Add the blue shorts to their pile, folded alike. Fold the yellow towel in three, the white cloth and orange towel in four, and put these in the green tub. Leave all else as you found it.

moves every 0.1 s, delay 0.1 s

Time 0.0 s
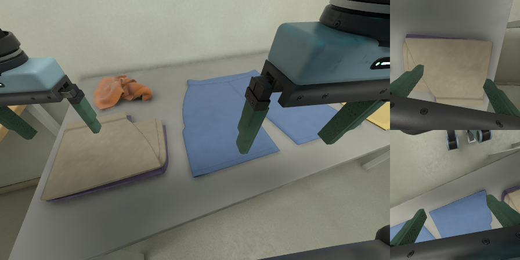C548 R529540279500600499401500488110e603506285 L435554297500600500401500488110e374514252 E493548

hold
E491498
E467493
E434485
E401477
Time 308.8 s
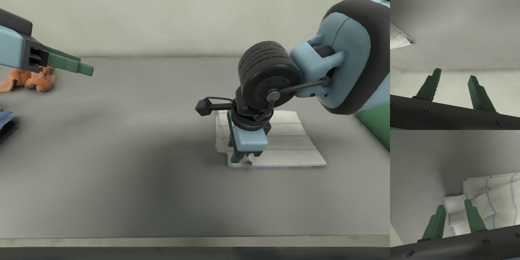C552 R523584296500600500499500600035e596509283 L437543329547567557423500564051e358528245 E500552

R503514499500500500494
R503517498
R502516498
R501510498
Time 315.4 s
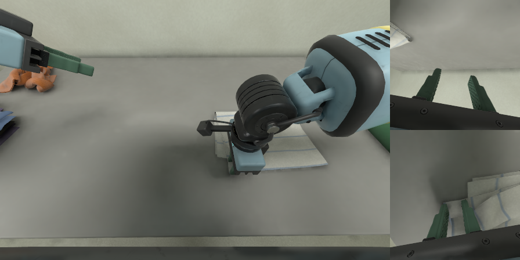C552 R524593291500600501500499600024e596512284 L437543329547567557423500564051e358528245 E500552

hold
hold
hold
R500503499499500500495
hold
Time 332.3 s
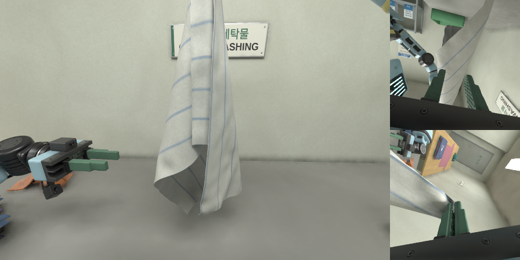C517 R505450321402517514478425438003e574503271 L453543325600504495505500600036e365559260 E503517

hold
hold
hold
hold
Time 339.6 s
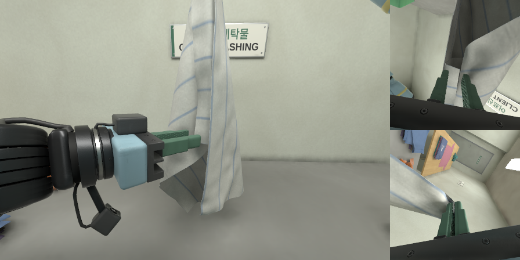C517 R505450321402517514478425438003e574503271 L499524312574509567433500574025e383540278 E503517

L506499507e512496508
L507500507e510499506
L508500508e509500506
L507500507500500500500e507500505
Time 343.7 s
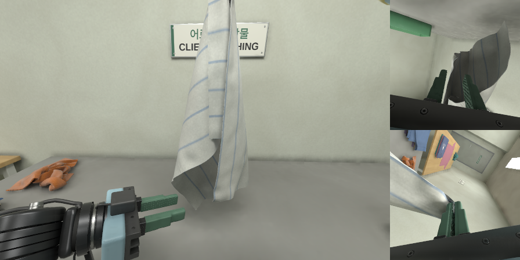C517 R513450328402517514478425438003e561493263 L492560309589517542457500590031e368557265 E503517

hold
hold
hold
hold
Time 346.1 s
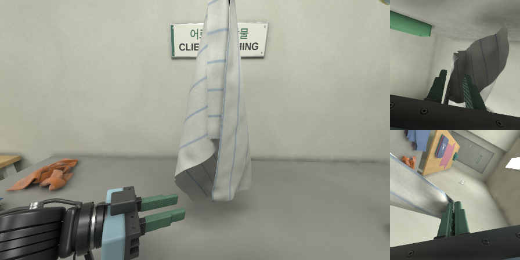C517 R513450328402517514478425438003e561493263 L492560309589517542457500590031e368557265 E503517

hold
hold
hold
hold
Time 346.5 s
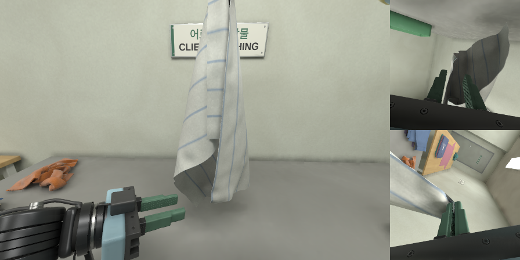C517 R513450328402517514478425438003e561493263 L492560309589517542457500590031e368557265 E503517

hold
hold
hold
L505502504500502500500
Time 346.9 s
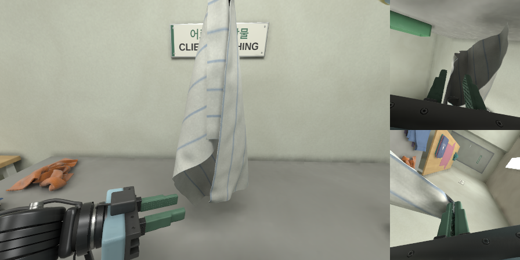C517 R513450328402517514478425438003e561493263 L492560309589517542457500590031e368557265 E503517

L511505508500504500500
L518508511500505500500
L522508513500506500500
L524506513500505500500
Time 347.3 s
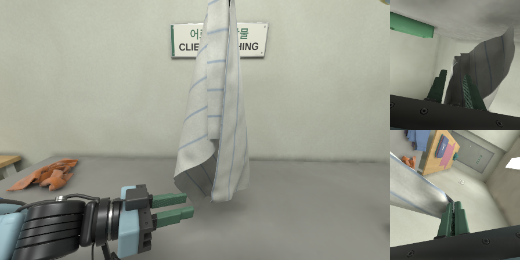C517 R513450328402517514478425438003e561493263 L500563314592517535465500593031e374556271 E503517

L525503513500504500500
L526501511
L525499510
L520500507
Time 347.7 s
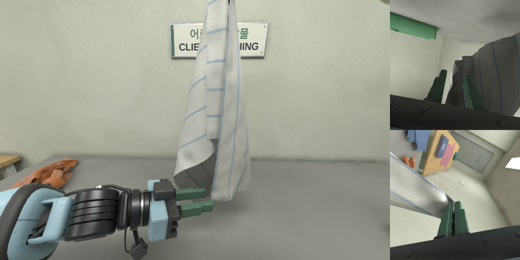C517 R513450328402517514478425438003e561493263 L510564318593517532467500594031e384556279 E503517

L514500505
L507500503
L502500501
hold
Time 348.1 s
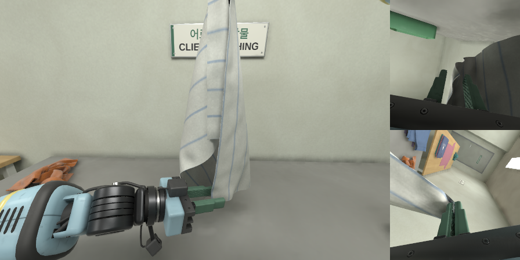C517 R513450328402517514478425438003e561493263 L514564319593517533467500594031e387558282 E503517

hold
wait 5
L500500500500500500489
hold
hold
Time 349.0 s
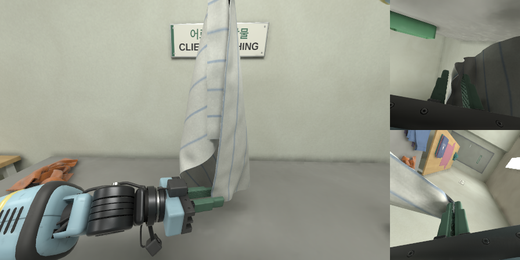C517 R513450328402517514478425438003e561493263 L514564319593517533467500594020e387558282 E503517

hold
L500500500500500500480
hold
hold
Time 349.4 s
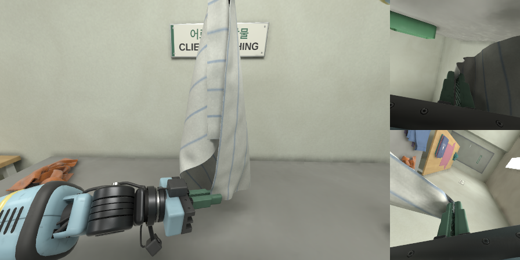C517 R513450328402517514478425438003e561493263 L514564319593517533467500594002e387558282 E503517

hold
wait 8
R505500502500502499500e515514514 L495498501501501503500
R509504503501503498500 L490497502501502505500
R512507504502504498500 L488496504501502505500
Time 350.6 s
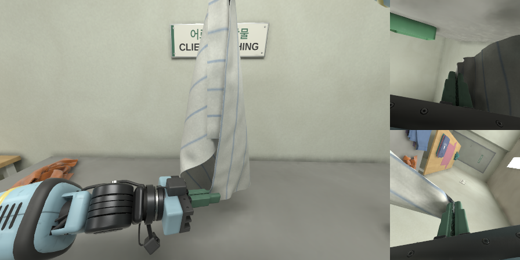C517 R515452329403519517474426438003e567498268 L511563320593521531469497595002e386551281 E503517

R511507503502504498500 L488496503502503505500
R509506501502504497500 L488495503502503505500
R509507501502504497500 L489494503501502505500
R510507503501504498500 L490495504501502505500
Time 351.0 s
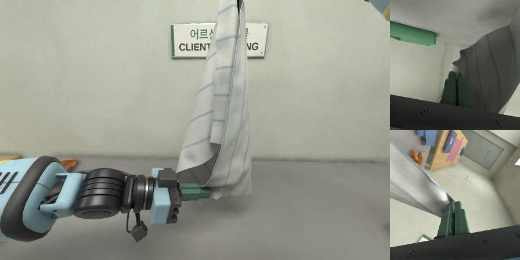C517 R519454329405522523468429438003e574505272 L507562322592526529472493596002e385531277 E503517

R510507504501504498500 L489495505502501505500e515442484
R509506502502504497500 L487495504502501505500e512460485
R508507502502505497500 L486495504502502505500e510469486
R508507503502505497500 L488494504502502505500e506479489
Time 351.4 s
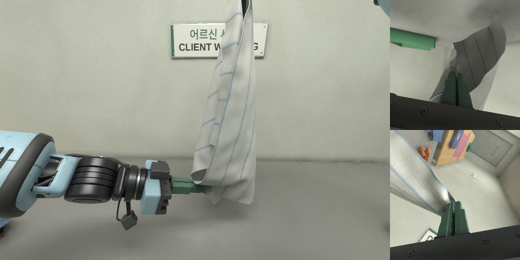C517 R523457331408525530461432439003e579508273 L500559324591532527475488596002e391510270 E503517

R510507503502505497500 L490495504502502506500e499492493
R509507503502504498500 L489494504502502505500e494500495
R508507503502504498500 L488494505502502505500e491503495
R509507503501505497500 L488494504502502505500e491505496
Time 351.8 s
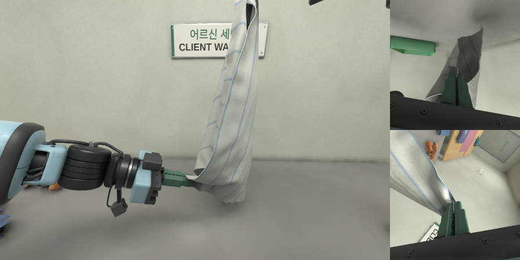C517 R527461332411528537454435439003e584512274 L496556326589539525480483596002e389509267 E503517

R510507503502505496500 L487493505502502506500e491505496
R511509504502506495500 L486491507503502508500e491505496
R513511506503507495500 L484490508504501509500e491504495
R514513507503508494500 L482489509505501510500e492503495
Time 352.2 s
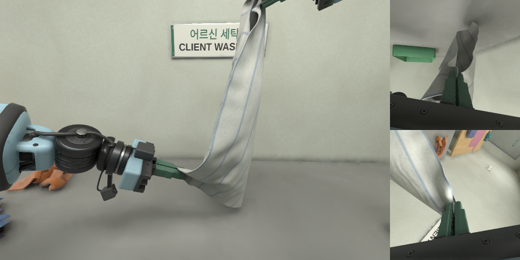C517 R531464334417532545446440442003e588514274 L490553328585546525484478596002e385511266 E503517

R517516508503509493500 L479484510507500512500e491503494
R519518509503511491500 L476479512509499514500e492502494
R520519510504511490500 L475476514510498515500e495500495
R519520511504511490500 L476475515510498515500e499498497
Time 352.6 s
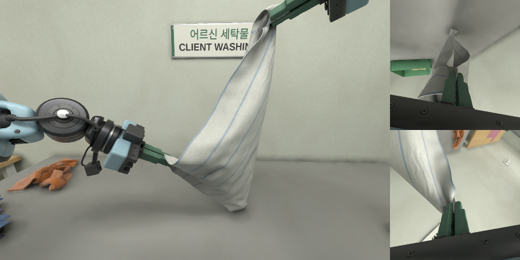C517 R539472338429539558430450448003e595518273 L480545334574558533488463592002e381512263 E503517

R519519512504511490500 L478475515509498515500e501498499
R518518512504512490500 L479474515510498515500e504495500
R516518512503511490500 L480474515510498515500e506494501
R515518512503511490500 L480473516510498515500e508494503
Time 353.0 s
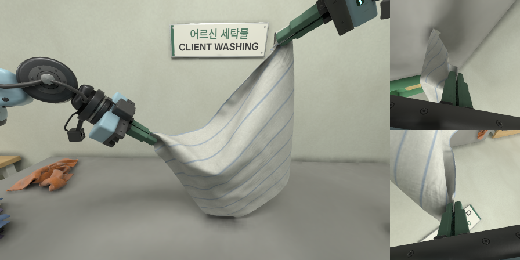C517 R547480343446545571416464459003e600521271 L471533340559568544495449586002e383510263 E503517

R514517513504511490500 L481474517509498515500e510493504
R512517514504511490500 L481474518510497514500e510493504
R511516515503510489500 L482475519511494512500e508494503
R510515515502509489500 L482475520512492510500e507495502
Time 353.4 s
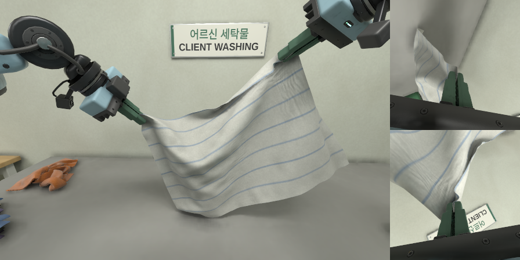C517 R553488349467548581406482473003e603523271 L462521349540570559503435576002e387508265 E503517

R509515516501509488500 L482476521512490509500e508496503
R508515517501509488500 L483475523512489508500e509499506
R508514518502509488500 L483475525512489508500e510501509
R507514518502508489500 L484475525512490508500e511502511
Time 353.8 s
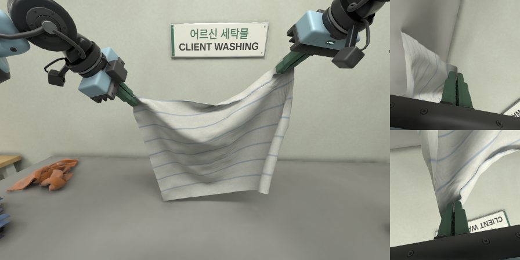C517 R556493356484551585401497484003e601522271 L455511358524563573501424565002e391507267 E503517

R506514519501508489500 L484475526512490509500e513503513
R505513519501508489500 L486476526512490508500e514504513
R504510515501507491500 L489482521509492506500e512504511
R502507510501504494500 L493487514507494504500e509504509
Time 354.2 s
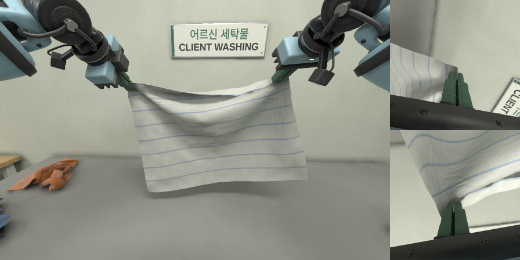C517 R558500364503550586401513495003e597522273 L449501369506552585502415552002e396508273 E503517

R501503505501502497500 L496493507e504503505
R501501501500501499500
hold
hold
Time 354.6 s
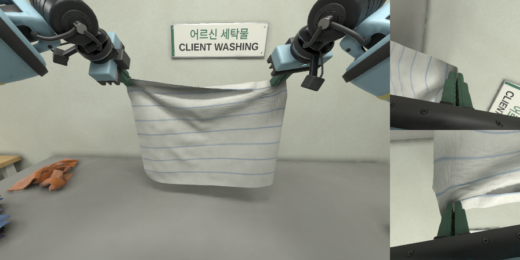C517 R559500365504550586401515496003e596522274 L449500370504550587502413550002e397509274 E503517

hold
hold
hold
hold
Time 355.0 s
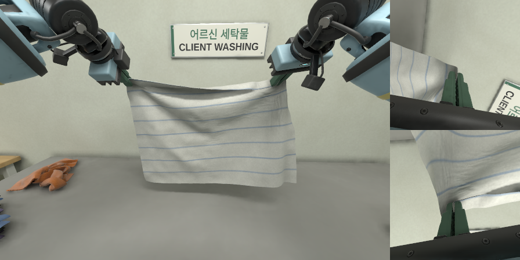C517 R559500365504550586401515496003e596522274 L449500370504550586502413550002e397509274 E503517

hold
hold
hold
hold
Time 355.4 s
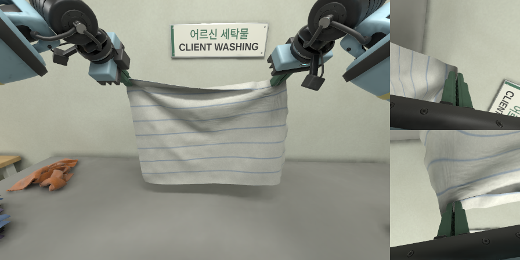C517 R559500365504550586401515496003e596522274 L449500370504550586502413550002e397509274 E503517

hold
hold
hold
hold
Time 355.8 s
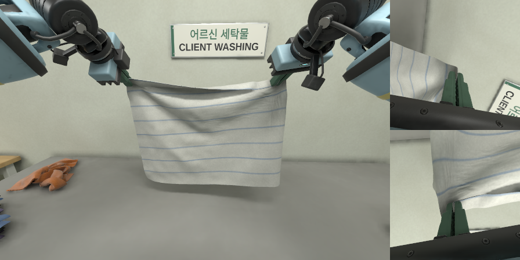C517 R559500365504550586401515496003e596522274 L449500370504550586502413550002e397509274 E503517

hold
hold
hold
hold
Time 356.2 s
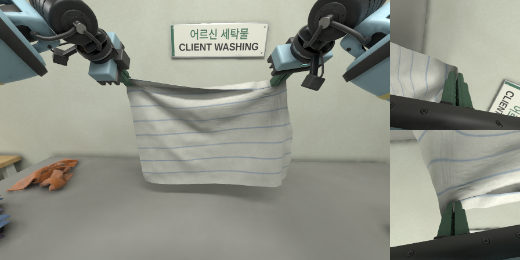C517 R559500365504550586401515496003e596522274 L449500370504550586502413550002e397509274 E503517

hold
hold
hold
hold
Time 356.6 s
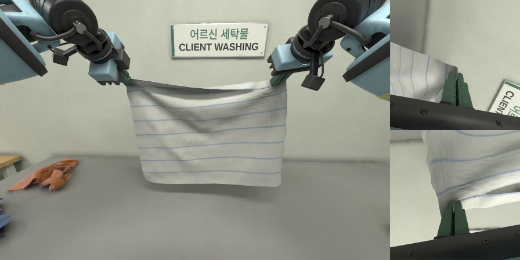C517 R559500365504550586401515496003e596522274 L449500370504550586502413550002e397509274 E503517

hold
hold
hold
hold
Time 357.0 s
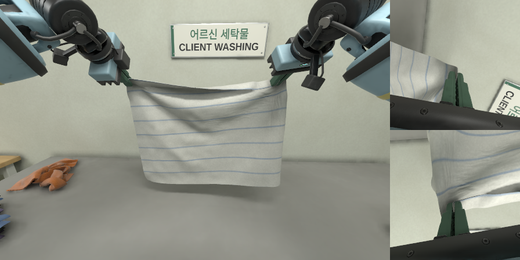C517 R559500365504550586401515496003e596522274 L449500370504550586502413550002e397509274 E503517

hold
hold
hold
hold
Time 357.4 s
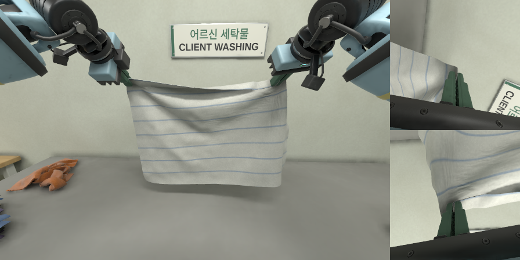C517 R559500365504550586401515496003e596522274 L449500370504550586502413550002e397509274 E503517

hold
hold
hold
hold
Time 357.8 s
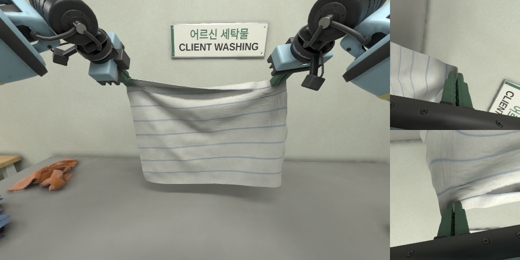C517 R559500365504550586401515496003e596522274 L449500370504550586502413550002e397509274 E503517

hold
hold
hold
hold
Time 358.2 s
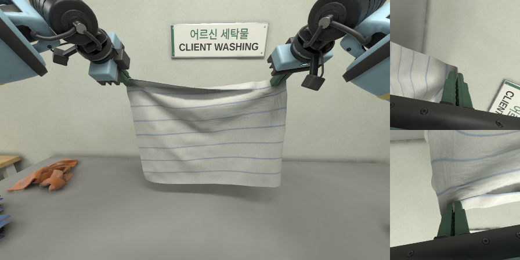C517 R559500365504550586401515496003e596522274 L449500370504550586502413550002e397509274 E503517

hold
hold
hold
hold
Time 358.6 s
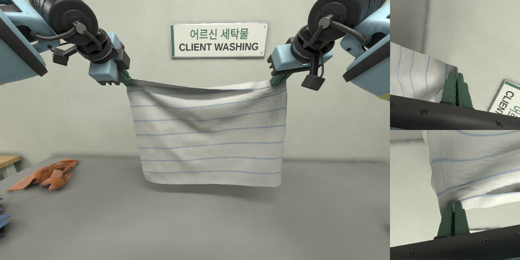C517 R559500365504550586401515496003e596522274 L449500370504550586502413550002e397509274 E503517

hold
hold
hold
hold
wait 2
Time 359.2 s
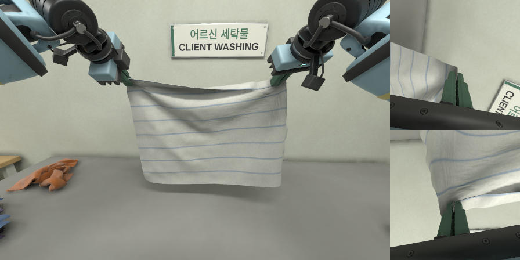C517 R559500365504550586401515496003e596522274 L449500370504550586502413550002e397509274 E503517

hold
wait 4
R500500503 L500500502
R502502515502500500500 L499501515502500501500e507508510
R504505528504500500500 L498504528504500501500e511519518
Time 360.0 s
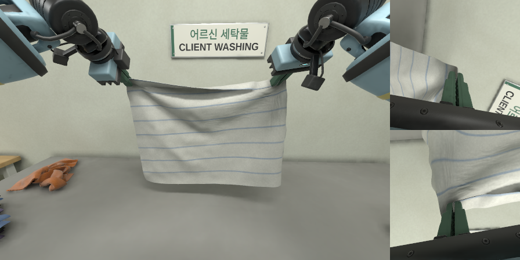C517 R559500367504549587401515496003e596523275 L449500373504549587502413549002e399510276 E503517

R505513533505500499500 L497513534505500500500e509523519
R504519528506500499500 L497520528506500499500
R502525508 L498525508
R500528488500500500500 L499528488500500500500
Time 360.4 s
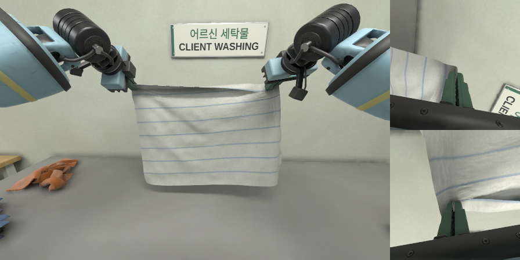C517 R561506377504544590401516497003e596528276 L448507383505544590502410544002e399519280 E503517

R500526473496500500500 L499526473496500501500
R499523466492500500500 L499523466492500501500
R499521463490500500500 L499522464490500500500
R499522464490500501500 L499522464490500500500
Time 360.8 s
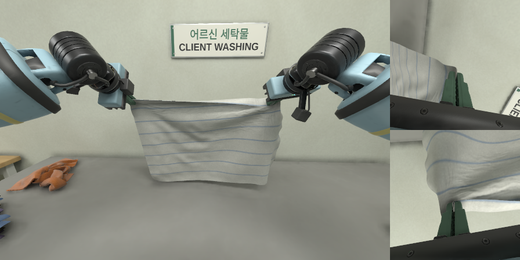C517 R560518364504551586401515496003e605533273 L447519370504551586503414551002e390522277 E503517

R499525466490501501500 L498525466490500501500e484502489
R499526467490501500500 L499527467490500501500e486502490
R499527468490500500500 L499528468490500500500e487504491
R499529469489500500500 L499529469490500500500
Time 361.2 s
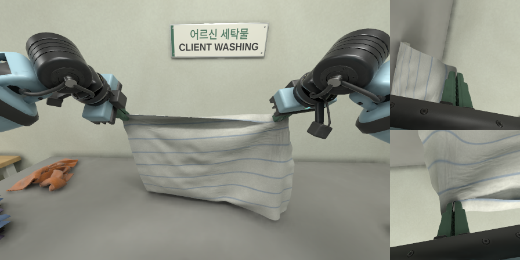C517 R560528351504561579401514495003e611536269 L447528357504561579503421561002e383524273 E503517

R499530471489500500500 L499529471490500500500
R498530471490500500500 L499531471489500501500
R499531471490500501500 L499531471490500501500
R499531470490500501500 L499531470490500500500
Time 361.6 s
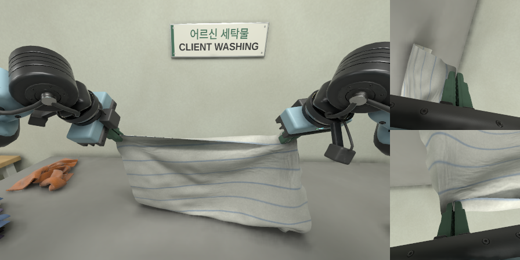C517 R559542337503573568401512492003e615540267 L446542342503573568504432573002e379527270 E503517

R499531470490500500500 L499531470490500500500e489506492
R499530471490500500500 L499530471490500501500
R499530471490500500500 L499530471490500501500
R499530471490500500500 L499531470489500500500
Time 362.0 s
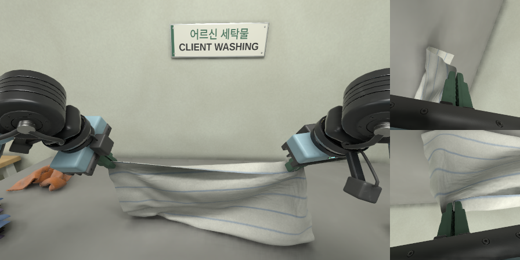C517 R558554326503581559401510491003e619545264 L445554331503581559504441581002e375530268 E503517

R498529471490500500500 L499530470489500500500
R499529470490500501500e508508492 L499529471490500500500
R499530471489500501500e510499489 L499529471490500501500
R499530471489500500500e509499490 L499530470489500501500
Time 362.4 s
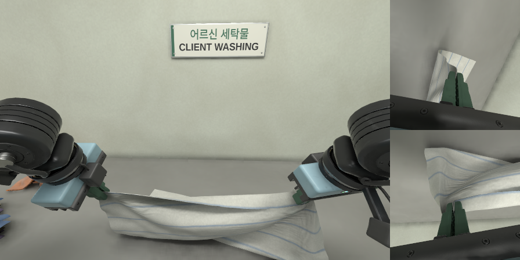C517 R558569311502590544401508489003e623547260 L445569317502589545504455589002e372534266 E503517

R498529471490500500500e507506493 L499530471489500500500
R498530470490500501500e507511493 L499531471489500500500
R499530471490500501500e506511493 L499530471490500500500
R499530471490500500500e505509494 L499529470490500500500
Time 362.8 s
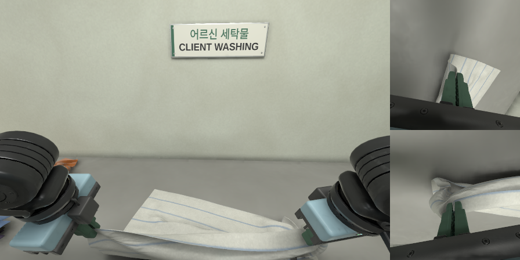C517 R557581299501595531401505489003e626551257 L444581304501595531504469595002e369538264 E503517

R499530471490500500500 L499530470490501501500
R499529471490500500500 L499530470490501501500
R499530471490500501500 L499529471491500500500e496508496
R499529471491500501500 L499528472491499500500
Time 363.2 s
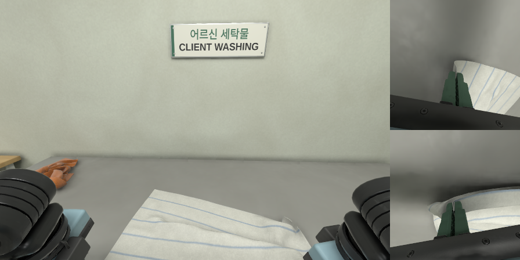C517 R556592287501598518401504488003e628555254 L443593293501598518505482598002e367543262 E503517

R499523477493500500500 L500522477492500500500
R499516484495500500500 L500516484494500500500
R499508492497500500500 L499508492
hold
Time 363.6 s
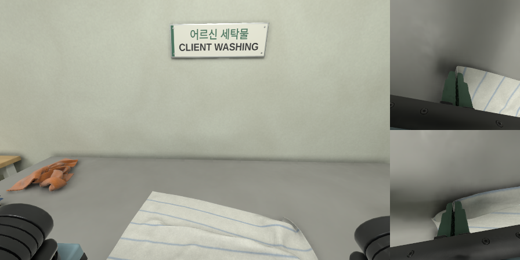C517 R556601279501600509401502488003e629559252 L443601284501600509505491599002e367546262 E503517

L500500500
hold
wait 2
R501503500 L500504498
R501505500 L500507497
